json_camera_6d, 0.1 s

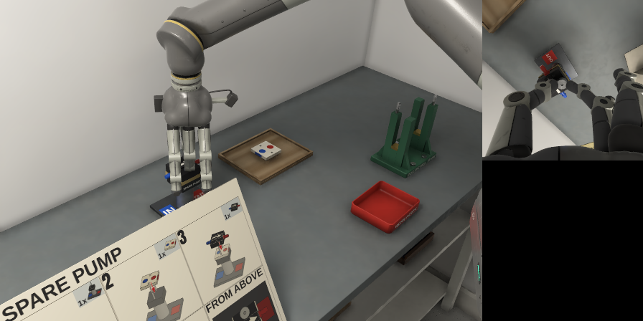R -113 -5 1141, -3 82 58, 13 57 -81, 14, tips 0 -21 175, 30 100 174, 0 17 178, -30 100 175. Base. Camera 803, 3 -82 -57
{"arm": {"position": [-0.113, -0.005, 1.141], "rotation": [0.991, -0.051, 0.126, 0.133, 0.575, -0.808], "gripper": 0.014, "thumb": [0.000, -0.021, 0.175], "index": [0.030, 0.100, 0.174], "middle": [0.000, 0.017, 0.178], "ring": [-0.030, 0.100, 0.175]}, "base": [0.000, 0.000, 0.000]}

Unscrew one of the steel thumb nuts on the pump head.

{"arm": {"position": [-0.113, -0.005, 1.142], "rotation": [0.991, -0.048, 0.122, 0.127, 0.574, -0.809], "gripper": 0.000, "thumb": [0.000, -0.017, 0.174], "index": [0.030, 0.098, 0.175], "middle": [0.000, 0.012, 0.176], "ring": [-0.030, 0.099, 0.174]}, "base": [0.000, 0.000, 0.000]}
